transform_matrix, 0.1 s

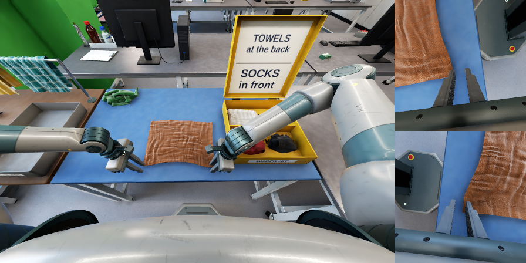R 357 -74 31, 0 24 -97, 100 0 0, 24. L 356 275 31, 0 -23 -97, -100 0 0, 24. Base. Head 0 54. Camera 127 1 652, 58 0 -81, 0 -100 0
right matrix: -0.002 1.000 0.003 0.357 0.971 0.001 0.240 -0.074 0.240 0.003 -0.971 0.031; gripper: 0.024
left matrix: 0.000 -1.000 0.001 0.356 -0.973 0.000 -0.230 0.275 0.230 -0.001 -0.973 0.031; gripper: 0.024
base: 0.000 0.000 0.000
head: 0.000 0.949

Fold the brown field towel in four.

right matrix: -0.010 1.000 0.000 0.358 0.984 0.010 0.179 -0.075 0.179 0.002 -0.984 0.048
left matrix: 0.000 -1.000 0.000 0.357 -0.984 0.000 -0.180 0.276 0.180 0.000 -0.984 0.047
